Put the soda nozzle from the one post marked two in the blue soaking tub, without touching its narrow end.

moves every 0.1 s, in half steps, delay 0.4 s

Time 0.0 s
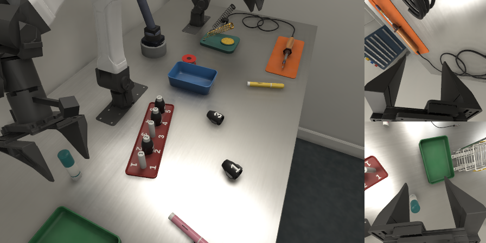C548 R452593309519585450456463419075 L582601500556577469487545589075

hold
R503498503498492504500
R508492507497476507500
R513488516495458513500
R521486522492442519500
R523490529489432521500
R520494534485428522500
R522500537483424521500
R522506537481422520500
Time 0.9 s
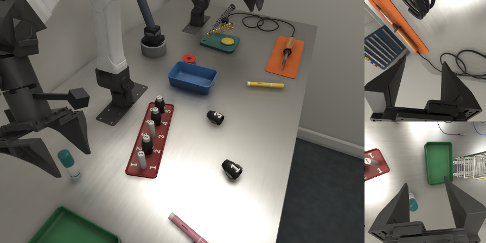C548 R454592310522585452470459414075 L582601500556577469487545589075

R520510536479424519500
R520514536477424519500
R520516536476424516500
R519518538475424514494
R516520539475426514500
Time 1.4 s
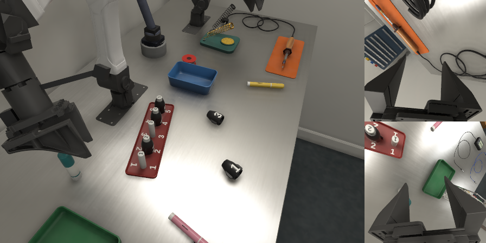C548 R460591320535585460538448424075 L582601500556577469487545589075

R516520539471426512495
R517520537468426510500
R517522537466426510495
R518526535464428509500
R518526535462428508497
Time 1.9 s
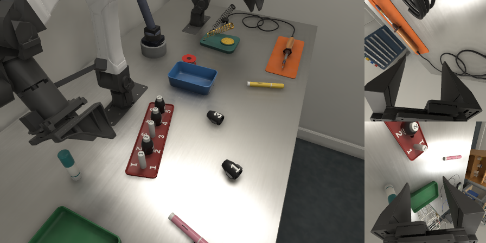C548 R464596329547583469580446476064 L582601500556577469487545589075

R517526533461430506500
R515528532460430503500
R515532532458430502500
R516534530456432501500
R516534524454434501500
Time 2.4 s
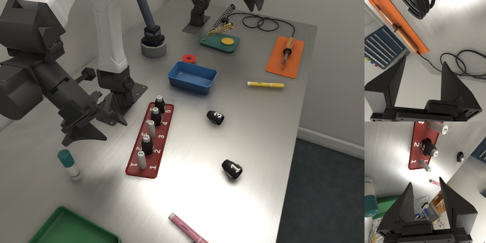C548 R468602338557579477579456543056 L582601500556577469487545589075

R517534518457440500500
R515530511464448498500
R510524506471460497500
R506514500479476498500
R504508500
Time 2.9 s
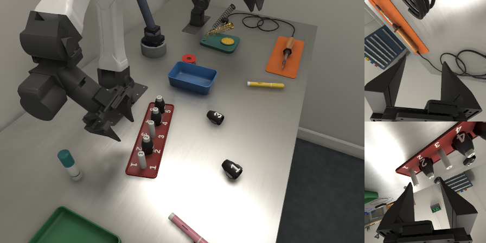C548 R471610344567573485539483591056 L582601500556577469488545589075

hold
hold
R504502500499498497500
R514512497497498497500
R526524495495498496500
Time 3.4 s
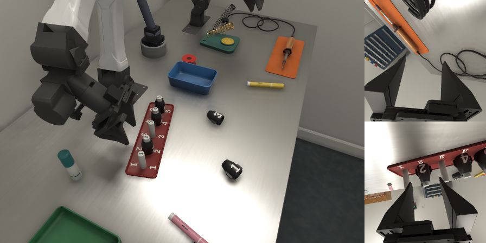C548 R472614345570570489516500599056 L582601500556577469488545589075

R533530492494496498500
R534530490
R532530491
R530528495499500497500
R523524496
R516518498500500500500
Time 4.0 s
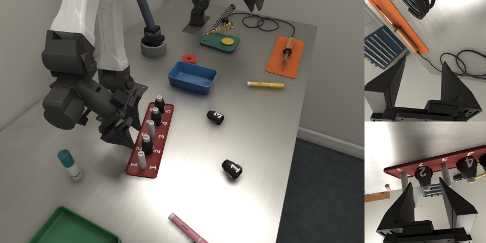C548 R477618345572569488514502599056 L582601500556577469488545589075

R509510499
hold
hold
R499504502502500501482
hold
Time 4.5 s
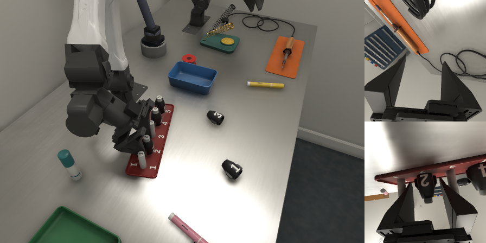C548 R483624343572568488513504599056 L582601500556577469487545589075

hold
hold
hold
R499502502500500500494
hold
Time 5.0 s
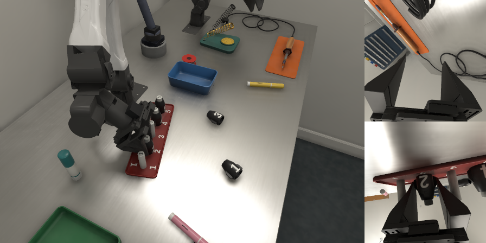C548 R483624343572568488513504599043 L582601500556577469487545589075

hold
R501484503502500501505
R501460503
R503424499
R506400500498498499500
R517400522498484499500
R528418548501468498500
R543448574502460496500
R552468588500458496500
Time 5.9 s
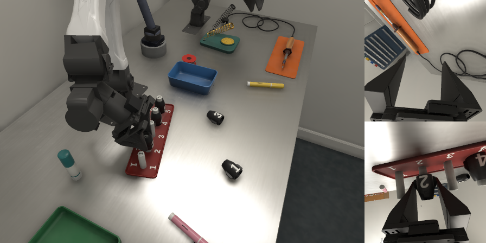C548 R484617343572568488514503599043 L582601500556577469488545589075

R556482594499458497500
R554492596501458498500
R551500597501458498500
R549502596500458500500
R547502597499458502500
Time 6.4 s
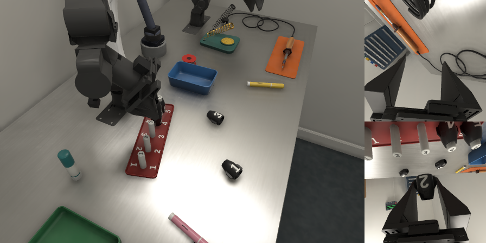C548 R490601353574567504493502600043 L582601500556577469487545589075

R543502602499458502500
R538504602499460502500
R535506603498458504500
R531510604498458506500
R525516601496458505500
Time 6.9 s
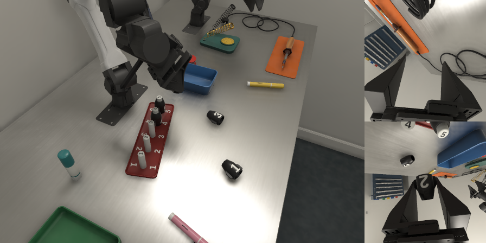C548 R504599377569566530458503591043 L582601500556577469487545589075

R521524602497458503500
R516532597497460503500
R509540573496466505500
R504542547497474503500
R499530523499486502500
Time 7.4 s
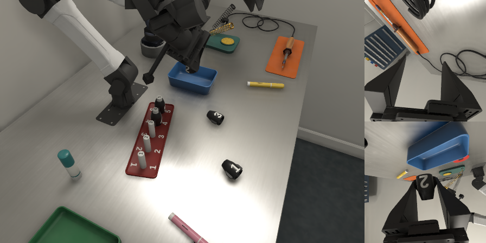C548 R514600404551568552426503568043 L582601500556577469487545589075

R499514508499494502500
hold
hold
R502512505
R504528510503500499500
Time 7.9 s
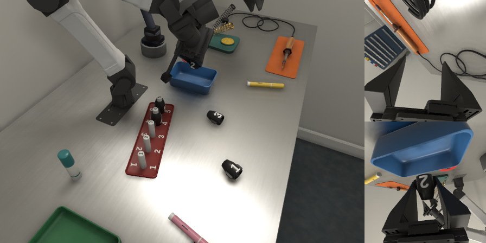C548 R517608420535570562412502548043 L582601500556577469487545589075

R503546510504502502500
R502556505
R501554503
R498544504
R498532504
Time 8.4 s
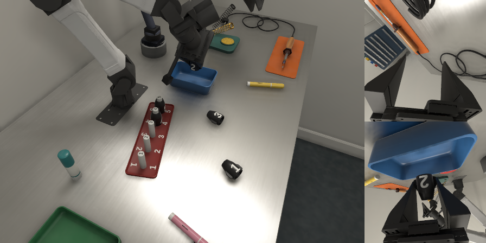C548 R517611421534570562412502547043 L582601500556577469488545589075

R499522502
hold
hold
hold
R497506501501500503511
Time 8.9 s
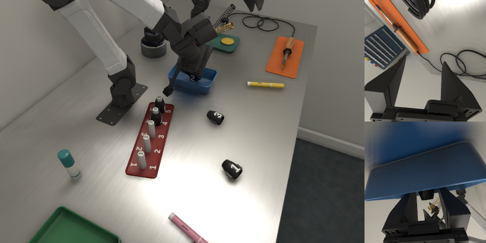C548 R517623422534570563412501547043 L582601500556577469487545589075

hold
hold
hold
R496500498
R494482493
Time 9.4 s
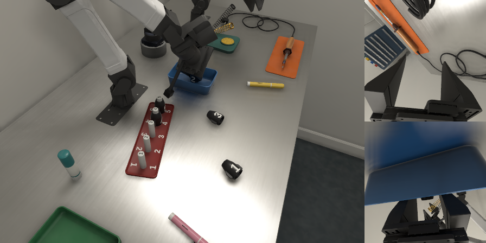C548 R518623422535569563412501548043 L582601500556577469487545589075

R492456488500500500506
R492422482
R488400476501500498515
R482394471
R474402468
R476424473
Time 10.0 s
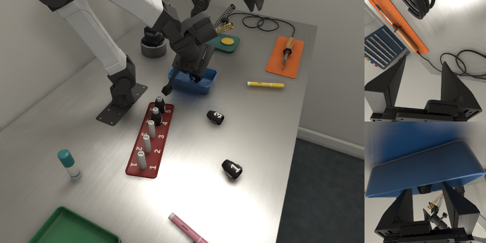C548 R516619420534570563412500548060 L582601500556577469487545589075

R482446480
R490470487
hold
hold
R502494501
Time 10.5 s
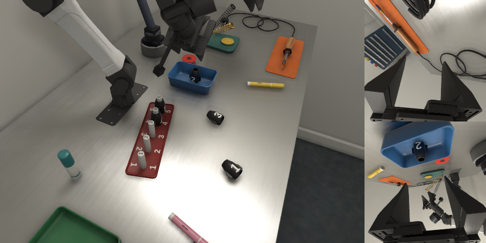C548 R512597413534570563412500548075 L582601500556577469487545589075

hold
hold
hold
hold
hold
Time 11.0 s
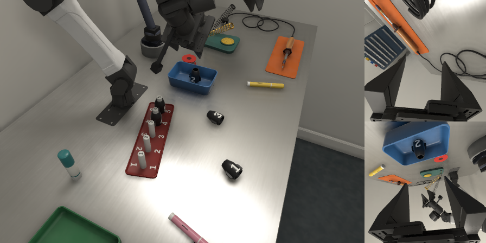C548 R511595412534570563412500547075 L582601500556577469487545589075

hold
hold
hold
hold
hold
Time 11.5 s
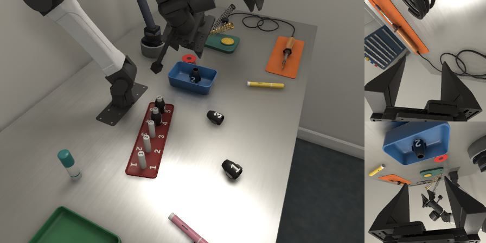C548 R511594412534570563412500548075 L582601500556577469487545589075

hold
hold
hold
hold
hold
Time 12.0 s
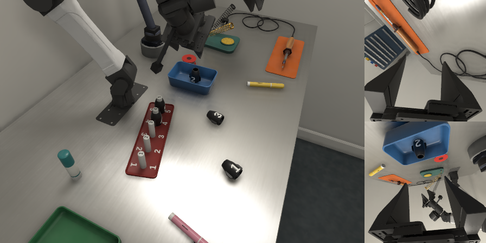C548 R511594412534570563412500548075 L582601500556577469487545589075

done
